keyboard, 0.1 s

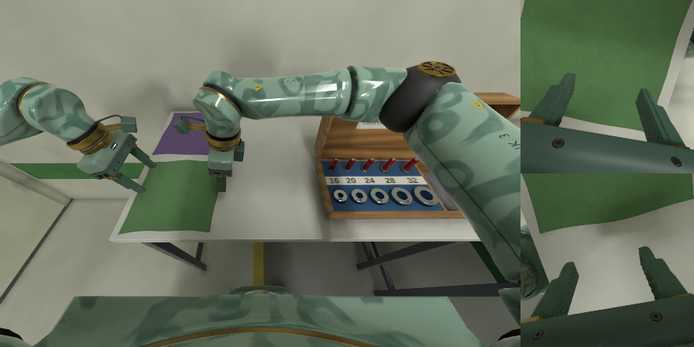R -96 370 260, -16 99 -2, -2 1 100, 68. L -300 372 258, 28 96 -1, 1 -1 -100, 68. Base. Head 0 54. Camera 480, 0 81 58, 100 0 0

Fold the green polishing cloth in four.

R> a14 f5 w2 L> a14 f4 w2 j1
